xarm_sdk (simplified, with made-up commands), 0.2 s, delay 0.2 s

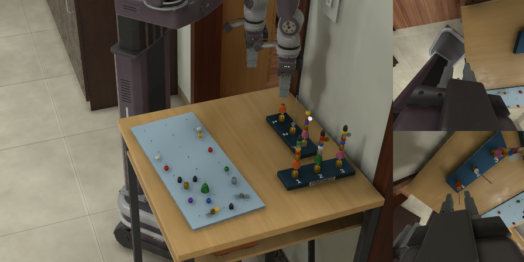R 423 -122 931, 1 0 -100, 33 -94 0, 30. L 256 24 907, -1 0 -100, 48 -88 -1, 26. Camera 889 -1619 1937, -36 71 -60, 89 46 1
right.set_servo_cartesian([423.4, -122.1, 930.9, 179.8, -0.4, 19.1])
right.set_gripper_position(267)
left.set_servo_cartesian([256.4, 23.8, 907.3, -179.5, 0.4, 28.5])
left.set_gripper_position(239)

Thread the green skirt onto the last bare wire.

right.set_servo_cartesian([417.8, -160.0, 986.6, 179.9, -0.2, 19.1])
left.set_servo_cartesian([256.2, 23.7, 907.4, -179.5, 0.3, 28.6])
